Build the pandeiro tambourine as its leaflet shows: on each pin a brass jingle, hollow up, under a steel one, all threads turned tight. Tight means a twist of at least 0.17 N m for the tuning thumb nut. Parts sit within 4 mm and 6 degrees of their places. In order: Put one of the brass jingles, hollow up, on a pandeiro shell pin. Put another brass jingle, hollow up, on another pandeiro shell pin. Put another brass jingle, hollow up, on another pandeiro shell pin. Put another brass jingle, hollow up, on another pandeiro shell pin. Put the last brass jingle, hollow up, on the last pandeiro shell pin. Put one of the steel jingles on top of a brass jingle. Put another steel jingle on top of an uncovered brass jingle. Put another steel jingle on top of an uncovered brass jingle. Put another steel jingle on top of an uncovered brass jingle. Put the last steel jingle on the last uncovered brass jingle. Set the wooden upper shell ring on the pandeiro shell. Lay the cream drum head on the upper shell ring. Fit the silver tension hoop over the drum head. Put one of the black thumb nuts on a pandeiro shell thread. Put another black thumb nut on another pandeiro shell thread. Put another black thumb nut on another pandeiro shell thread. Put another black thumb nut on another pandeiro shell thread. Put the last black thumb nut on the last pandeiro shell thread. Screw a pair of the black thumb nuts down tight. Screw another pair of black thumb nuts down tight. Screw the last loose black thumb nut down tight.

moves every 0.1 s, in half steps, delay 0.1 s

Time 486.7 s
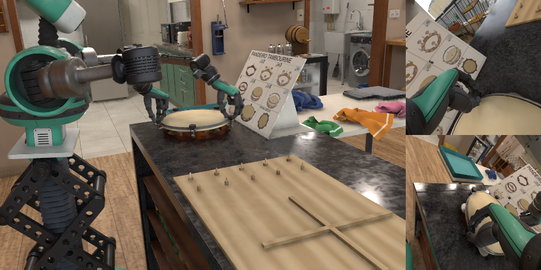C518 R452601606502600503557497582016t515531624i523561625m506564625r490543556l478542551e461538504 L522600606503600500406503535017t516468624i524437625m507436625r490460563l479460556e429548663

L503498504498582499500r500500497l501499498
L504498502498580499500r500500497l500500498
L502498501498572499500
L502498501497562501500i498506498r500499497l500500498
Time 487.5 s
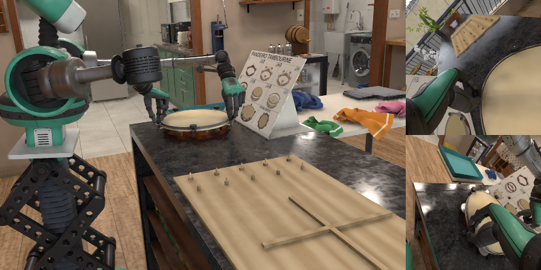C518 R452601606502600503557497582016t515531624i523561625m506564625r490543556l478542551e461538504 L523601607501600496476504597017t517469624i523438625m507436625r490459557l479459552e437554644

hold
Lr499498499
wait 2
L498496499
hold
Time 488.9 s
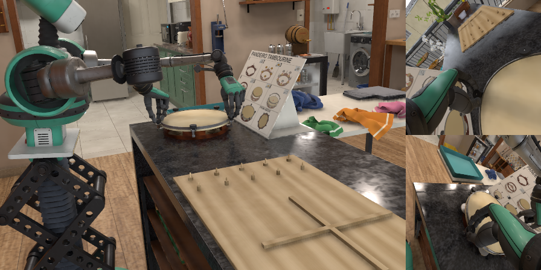C518 R452601606502600503557497582016t515531624i523561625m506564625r490543556l478542551e461538503 L523599607502600498453503588020t516471624i524436625m507435625r490457556l478458551e434554654

L497500496497416501500t500506500i499492500m500494500r500501502l500502504e480464541
L497500496498418499500t500505500i500494500r500502506l500501503e491466520
L497500496500414500500t499504500i500497500r500501504l501502504e499496502
L497498496500410500500r501503504l501501504e510512482
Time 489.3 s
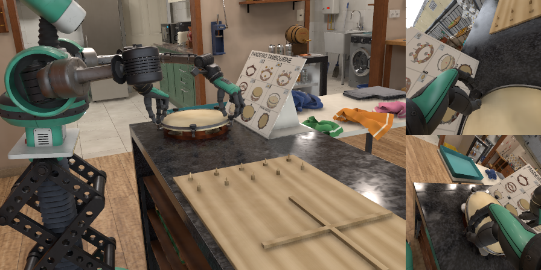C518 R452601606502600503557497582016t515531624i523561625m506564625r490543556l478542551e461538503 L522599607503600499410503544032t516476624i524429625m507429625r490458559l478460554e429548664

L500498496500404500500r501502504l501501504
L502498496500398500500l500500503
L501500498500396500500r500500502l500500502e538492423
L499498497502396501500r499499501
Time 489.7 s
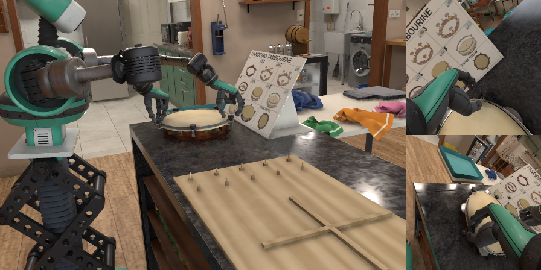C518 R452601606502600503557497582016t515531624i523561625m506564625r490543556l478542551e461538504 L522599606504600500403504476035t515478624i524428625m507428625r491461564l479461558e432549657

L499498497501396503500r499499501e534496389
L497500496501400503500r500499501
L496498498501432503500e516494408
L495500497r500500501
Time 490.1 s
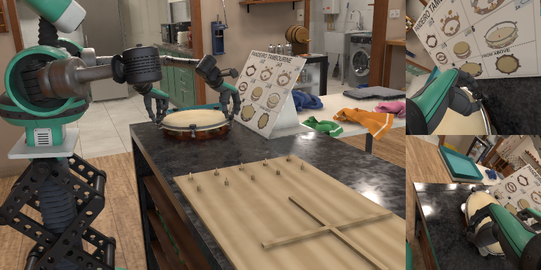C518 R452601606502600503557497582016t515531624i523561625m506564625r490543556l478542551e461538504 L523599606503600502446503416035t515478624i524428625m507428625r490460565l478461559e439548635

hold
L497500501
hold
hold
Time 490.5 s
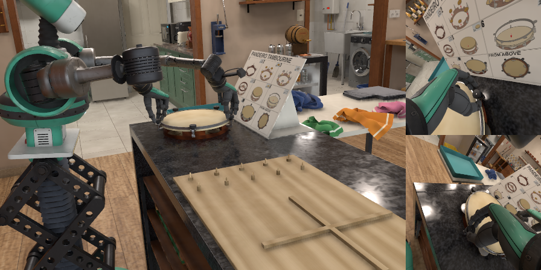C518 R452601606502600503557497582016t515531624i523561625m506564625r490543556l478542551e461538504 L522599606502600503456503410035t515478624i524428625m507428625r490460566l478461559e440548631

hold
L500502500
hold
hold
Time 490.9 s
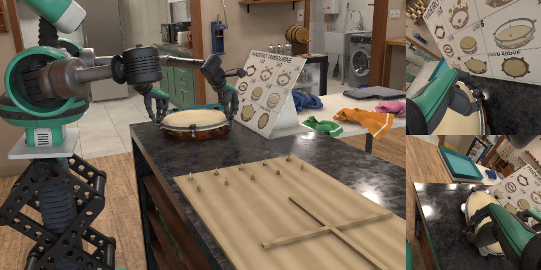C518 R452601606502600503557497582016t515531624i523561625m506564625r490543556l478542551e461538504 L522599606501600503456503410035t515478624i524428625m507428625r490460566l478461559e440548630

hold
L500502500t500496500i500505500m500505500
L500504500t500490500i500511500m500511500
Lt500497500i500504500m500503500
L498500499500504500500t500495499i499502499m499502499r500500499l501500499
